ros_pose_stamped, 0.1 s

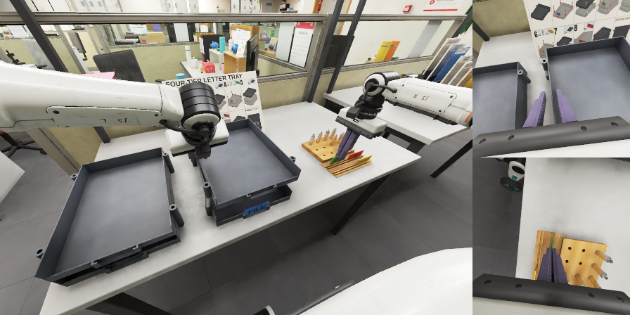R 444 -572 58, 0 0 -100, 100 4 0, 2. L 544 -59 133, 56 2 -83, 3 -100 0, 28. Base. Head -21 41. Camera 149 -30 457, 70 -27 -66, -36 -93 0
right_pose: {position: {x: 0.4443, y: -0.5721, z: 0.0580}, orientation: {x: -0.693, y: -0.721, z: -0.001, w: 0.001}}
right_gripper: {position: 0.0017}
left_pose: {position: {x: 0.5443, y: -0.0587, z: 0.1330}, orientation: {x: -0.956, y: -0.015, z: -0.294, w: 0.003}}
left_gripper: {position: 0.0278}
base: {forward: 0.0000, left: 0.0000, turn_left: 0.000}
head: {pan: -0.368, tilt: 0.716}

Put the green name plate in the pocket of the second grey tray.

right_pose: {position: {x: 0.4390, y: -0.5433, z: 0.0937}, orientation: {x: -0.692, y: -0.721, z: 0.004, w: -0.004}}
right_gripper: {position: 0.0000}
left_pose: {position: {x: 0.5323, y: -0.0543, z: 0.1554}, orientation: {x: -0.956, y: -0.015, z: -0.294, w: 0.004}}
base: {forward: -0.0002, left: 0.0000, turn_left: 0.000}
head: {pan: -0.370, tilt: 0.717}
